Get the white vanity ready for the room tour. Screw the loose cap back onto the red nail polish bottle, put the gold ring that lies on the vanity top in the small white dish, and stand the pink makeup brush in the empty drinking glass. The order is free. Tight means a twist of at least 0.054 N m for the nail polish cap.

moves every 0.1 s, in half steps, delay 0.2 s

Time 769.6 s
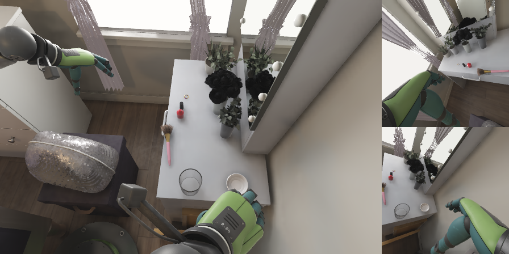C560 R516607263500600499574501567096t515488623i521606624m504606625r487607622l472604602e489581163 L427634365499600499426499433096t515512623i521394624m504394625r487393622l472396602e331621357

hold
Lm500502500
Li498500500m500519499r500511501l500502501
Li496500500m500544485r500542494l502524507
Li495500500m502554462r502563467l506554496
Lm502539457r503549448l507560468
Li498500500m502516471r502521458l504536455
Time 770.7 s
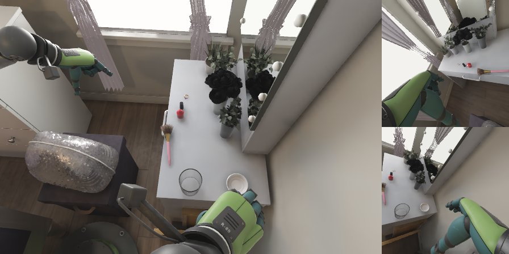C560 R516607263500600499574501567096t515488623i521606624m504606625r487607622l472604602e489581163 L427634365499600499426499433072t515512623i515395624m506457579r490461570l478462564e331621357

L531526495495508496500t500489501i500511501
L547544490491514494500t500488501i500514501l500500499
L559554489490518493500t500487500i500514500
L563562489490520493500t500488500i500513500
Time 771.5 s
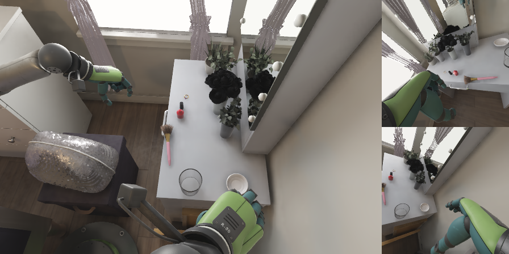C560 R516607262500600499574501567096t515488623i521606624m504606625r487607622l472604602e489581163 L445651361505599488414498448034t515488624i515422625m506456574r490460566l479461560e339631353

L563570489487520492500t500498500
L562570490488520494500t500498500i500504500
L563572491488520494500t501488498i501512498m500500497r500500497l500500498
L560574491488520494500t500497500i500503500m501500500r500500499l500500499
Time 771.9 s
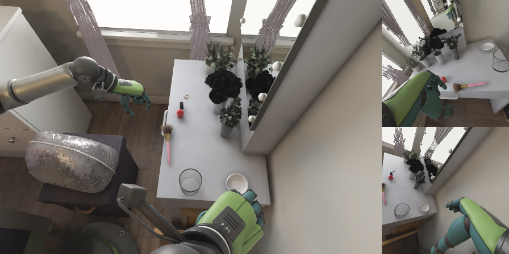C560 R516607262500600499574501567096t515488623i521606624m504606625r487607622l472604602e489581163 L461668357508597476407499464025t515481624i516426625m506456574r490460566l479461560e352639347

L559572489486520495500t499502500i499496500m500500501r500500501
L555570490488518497500l500500501
L551564492489516495500r500500501
L543562494492514496500
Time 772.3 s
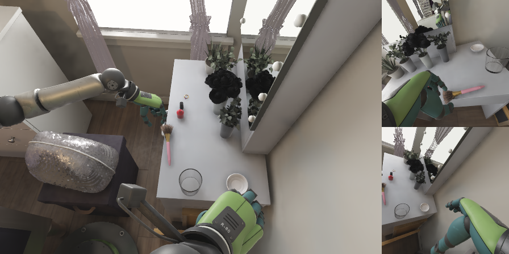C560 R516607262500600499574501567096t515488623i521606624m504606625r487607622l472604602e489581163 L474683354506594465402499479023t515479624i515427625m506457574r490460566l478461559e366643342

L531556495493510497500t500501500
L518550497496506498500
L509542499499504498500
L503528500
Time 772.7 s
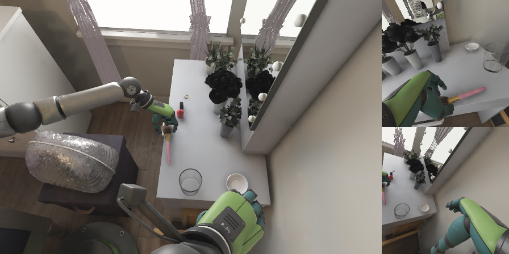C560 R516607262500600499574501567096t515488623i521606624m504606625r487607622l472604602e489581163 L481695353505591459401500488024t515480624i515426625m506457574r490460566l478461560e378643336

L500512500
hold
L498500501
hold
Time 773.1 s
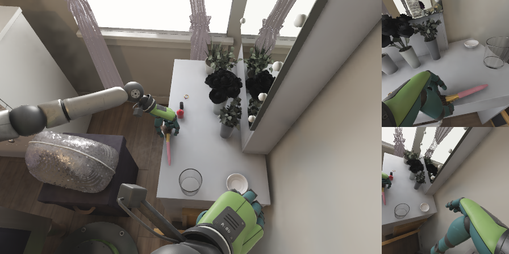C560 R516607262500600499574501567096t515488623i521606624m504606625r487607622l472604602e489581163 L482699353505591459401500489025t515481624i515426625m506457574r490460566l478461560e380643335

L501494494
L503484483500502500500
L505490479500504500500
L504508482500504500500
L502516489
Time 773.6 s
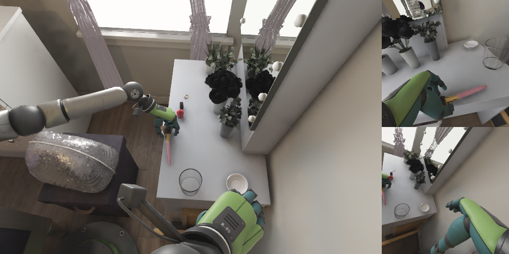C560 R516607262500600499574501567096t515488623i521606624m504606625r487607622l472604602e489581163 L482697351505591460401501489025t515481624i515426625m506457574r490460566l478461560e379644335

hold
hold
hold
L501502502
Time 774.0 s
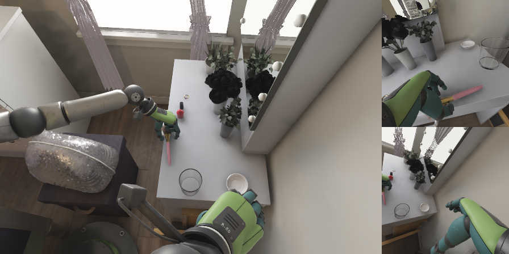C560 R516607262500600499574501567096t515488623i521606624m504606625r487607622l472604602e489581163 L482699349504591459400500491025t515481624i515426625m506457574r490460566l478461560e379644334

L501508502
L500510500
L498512501
L498512501
L501510502
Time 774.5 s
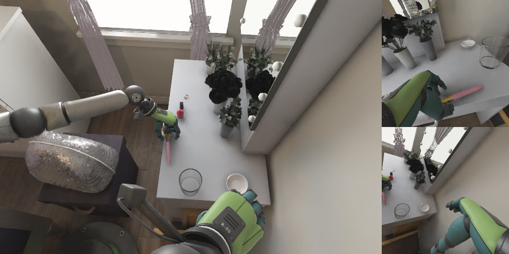C560 R516607262500600499574501567096t515488623i521606624m504606625r487607622l472604602e489581163 L482700349504591460400500491025t515481624i515426625m506457574r490460566l478461560e380644334

L500510500
L500500500
L497498500
hold
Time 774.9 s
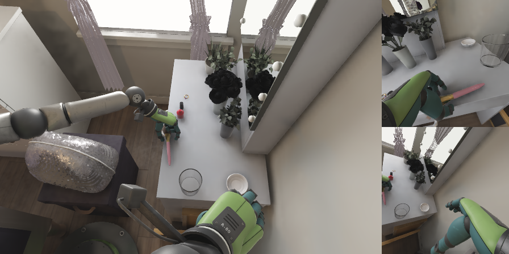C560 R516607262500600499574501567096t515488623i521606624m504606625r487607622l472604602e489581163 L482702349504591460400501491025t515481624i515426625m506457574r490460565l478461560e381644334

hold
hold
hold
L500502500
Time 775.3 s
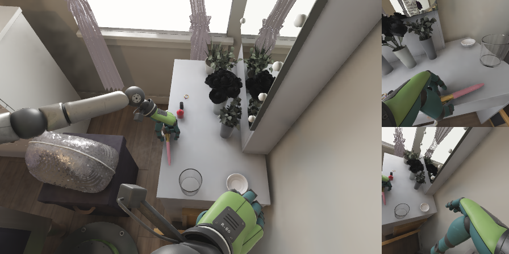C560 R516607262500600499574501567096t515488623i521606624m504606625r487607622l472604602e489581163 L482701349504591460400500491025t515481624i515426625m506457574r490460566l478461560e380644334

L500506500
L500510500
L500500500
hold
hold
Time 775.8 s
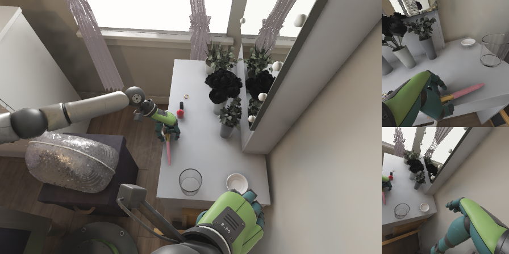C560 R516607262500600499574501567096t515488623i521606624m504606625r487607622l472604602e489581163 L482702349504591460400501491025t515481624i515426625m506457574r490460565l478461560e381644333

hold
L500500500
hold
L498500501t500497500i500503500
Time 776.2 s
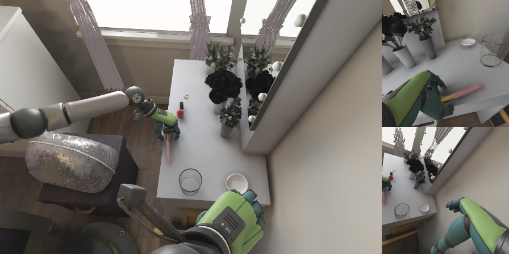C560 R516607262500600499574501567096t515488623i521606624m504606625r487607622l472604602e489581163 L482701349504591460400500491025t515481624i515426625m506457574r490460566l478461560e380644334

L492500503t501495500
L489500505t501489499i501509499m500500497r500500498l501499498
Lt501483496i502516496r500500497
L498500501t502479494i503521494m500500497r500500497l501499497
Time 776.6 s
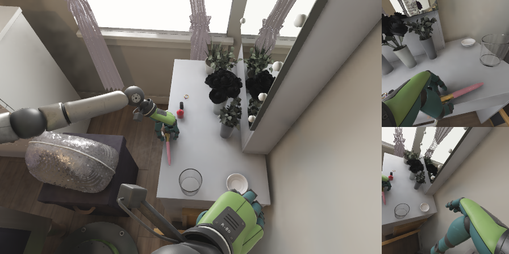C560 R516607262500600499574501567096t515488623i521606624m504606625r487607622l472604602e489581163 L481701350504591460400500491017t515475624i515430625m506457573r490460565l478461559e379645334

L500498500t501483495i502516495m500500497r500500497
Lm500500497r500500497l500500498
Lt501485496i501514496m500500497r500500497l500500498
Lt502484495i502516495m500500497r500500497l500500498
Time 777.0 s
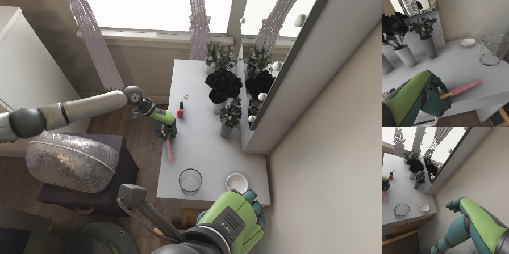C560 R516607262500600499574501567096t515488623i521606624m504606625r487607622l472604602e489581163 L481701350504591460400500491003t515466622i517439623m506457569r490460562l479460556e379645334

Lm500500497r500499497l500499498
Lt503483494i503518494m500500497l500499498
hold
Lt503482494i503519493m500499498r500499498l500499498
